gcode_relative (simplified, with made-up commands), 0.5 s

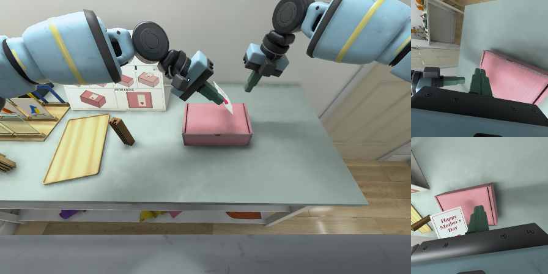R 637 -145 970, 6 27 -96, 0 -96 -27, 0. L 542 -38 1000, -2 -74 -67, 0 67 -74, 0. Base. Head 0 53. Camera 195 -1 1284, 60 0 -80, 0 -100 0

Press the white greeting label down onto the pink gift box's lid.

T2 G91 G1 X3.7 Y-10.9 Z-19.9 A0.0 B0.0 C1.5 S0.5
M100 (base) -0.1 -0.2 0.0
